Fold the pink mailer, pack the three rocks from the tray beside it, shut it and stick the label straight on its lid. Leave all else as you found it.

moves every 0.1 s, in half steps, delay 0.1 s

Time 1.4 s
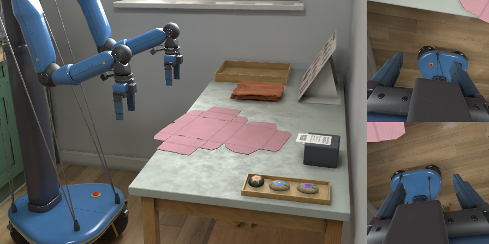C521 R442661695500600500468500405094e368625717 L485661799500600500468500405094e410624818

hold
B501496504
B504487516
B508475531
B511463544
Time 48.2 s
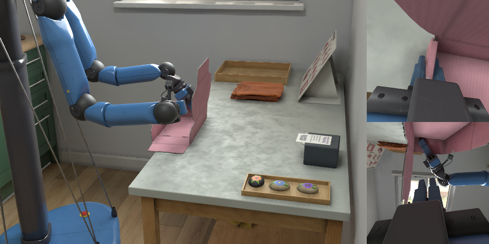C521 R490652686517532593405529507001e409640662 L515683752559579484474500404013e400638773

R436532529441482476500 L504500501
R438534527442478477500
R438534527442476477500
R439534526444474479500
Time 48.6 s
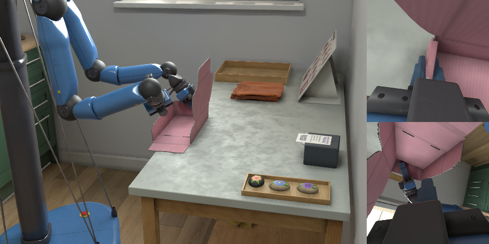C521 R476659692513568572413542476000e396643669 L516683752558579483473500404013e402638773

R442536523447470479500
R450536520447466479500
R458536516448464480500 L500500500
R468538512449462481500
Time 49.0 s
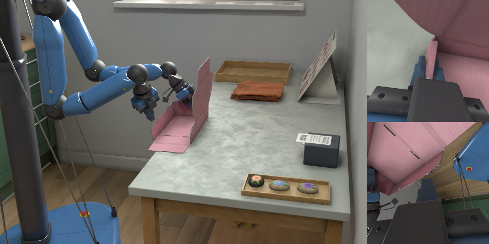C521 R464667698513590541430538439000e383643671 L516683752559579483473500404013e402638773

R481540507449460481500
R492538503451460483500
R501536499452462484500
R511530494460466485500
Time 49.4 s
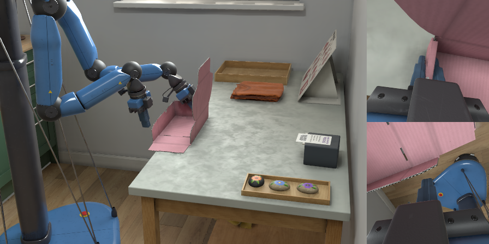C521 R461676699518598508457516411000e378642668 L516683752559579483473500404013e402638773

R522522488470474489500
R533510481484486494500
R541500478
R547496486
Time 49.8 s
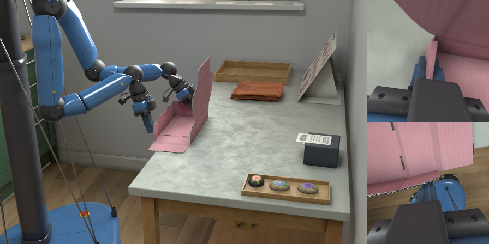C521 R466680696525597493473500404000e380643667 L516683753559579484473500404013e402638773

R549498496
R549498509
R545498519
R541498529
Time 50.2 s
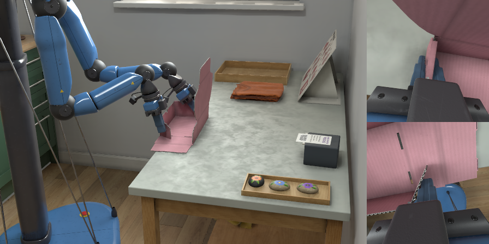C521 R477679696525597493473500404000e389643671 L516683753559579484474500403013e402638773

R536498535
R527500535
R517498535
R507498534
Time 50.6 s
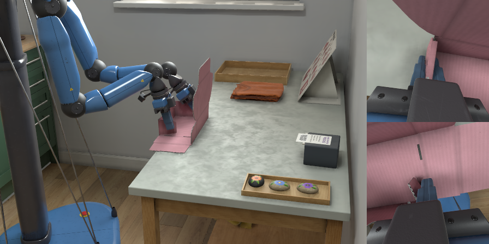C521 R484679703525597493473500404000e398642675 L516683753558579483473500404013e402638773

R500500533
R500500521
hold
hold
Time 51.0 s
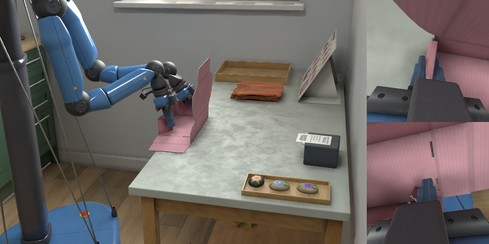C521 R485679709525597493473500404000e401642678 L516683753559579483473500404013e402638773

hold
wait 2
R496500499
hold
hold
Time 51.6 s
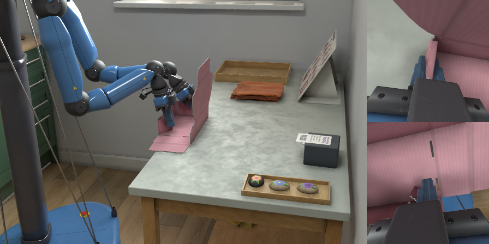C521 R484679708525597493473500404000e401642677 L516683752559579483472500404013e402638773

hold
R497498516
R493496526499500499500
R496478510497500492500
R502456489496500483500
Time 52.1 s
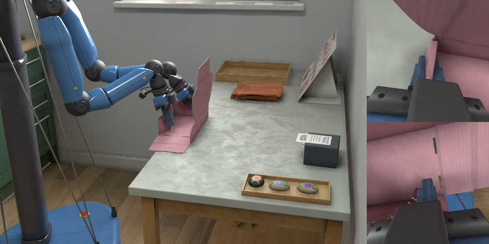C521 R484679711525596493472500404000e401642678 L516683752558579483472500404013e402638773

R506438476495500479500
R507434471495496476500
R513456468501478484500
R519482461508458494500
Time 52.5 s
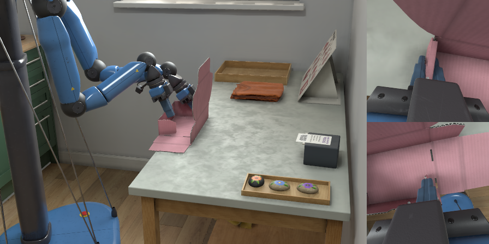C521 R485667707540591490474501403000e397642676 L516683752559579483473500404013e402638773

R531500442511454491500
R541508421509456484500
R546510410506460476500
R551508411504464469500
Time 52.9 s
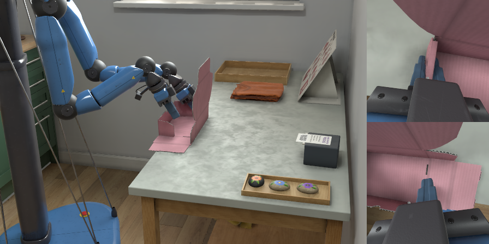C521 R491665694547588510507508401000e391643672 L516683752558579483473500404013e402638773

R554510428502466462500
R556514450501470460500
R551522479498478469500
R544530505498488482500
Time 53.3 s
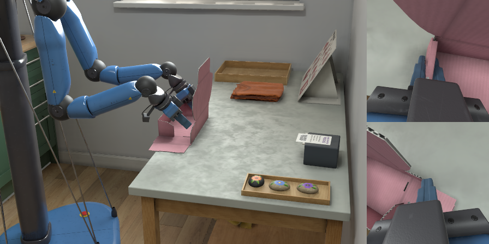C521 R503668678564572527535504406000e388643671 L516683752559579483473500404013e402638773

R531534517498496493500
R516532518499502499500
R484522515497512503500
R454512515498520509500
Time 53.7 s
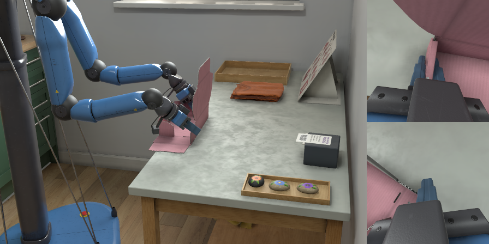C521 R510675680568567529539500408000e391643671 L516683752558579483473500404013e402638773

R445506525498526511500
R448506539496528513500
R460508550497532516500
R472510555498534517500
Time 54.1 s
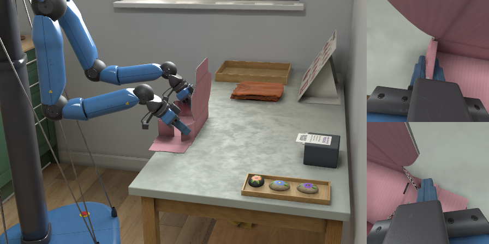C521 R500676686567573515522500402000e381643671 L515683753558580484473500404013e402638773

R484508556500534521500
R496508555500532524500
R504508549500524521500
R511506539501518520500
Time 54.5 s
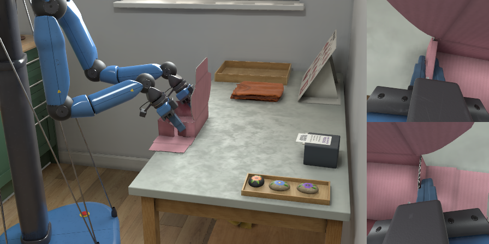C521 R496678698556583498496500400000e389643671 L516683753558579484473500404013e402638773

R516504530502514518500
R520502529502512515500
R524502524503510511500
R526496518503508508500
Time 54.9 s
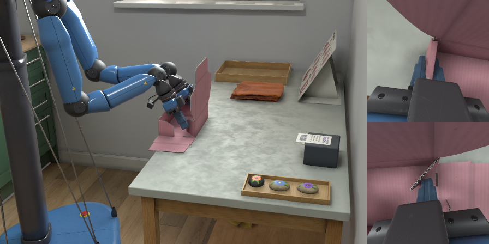C521 R499680705544590492483500401000e402642677 L516683753559579483473500404013e402638773

R510476507
R493452496500498497500
R482438490500498492500
R478438486499500486500
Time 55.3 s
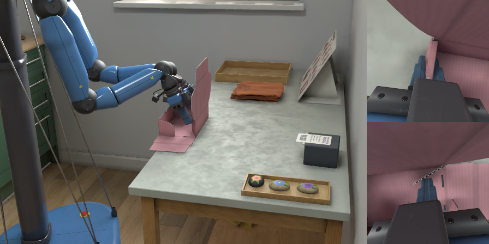C521 R502675707541591492480500402000e407641680 L516683753558579483473500404013e402638773

R468456476499512472500
R453476463498524458500
R432496450496524456500
R418514442497518462500
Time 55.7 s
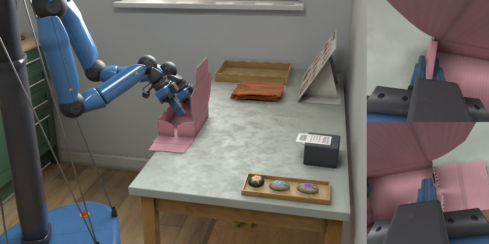C521 R494665702558580486472504404000e393643674 L516683752558580483473500404013e402638773

R415534445496510469500
R420552452495502476500
R423564457496494480500
R424570459496488483500
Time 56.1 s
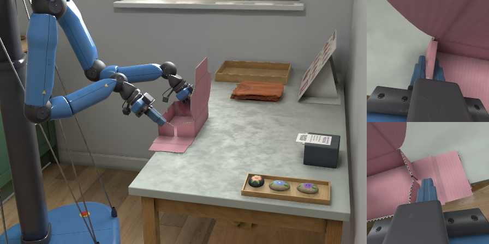C521 R476671690574564478466508406000e368639656 L515683752559579483473500404013e402638773

R429572460499486486500
R437572462501486490500
R452562470503490494500
R466546478503494497500
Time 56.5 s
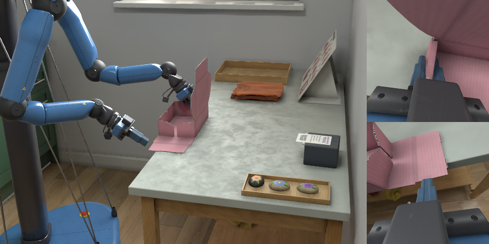C521 R460687681582555485476510404000e352631642 L516683752559579483473500404013e402638773

R482526487
hold
hold
hold
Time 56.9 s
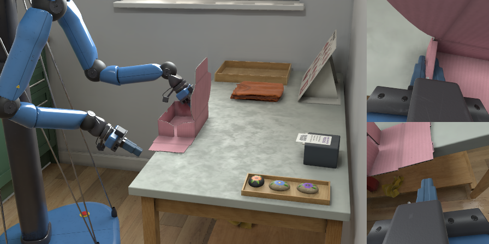C521 R455694678583554488479512403000e349628641 L516683752558579483473500404013e402638773

hold
hold
R501498501
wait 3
R518506495
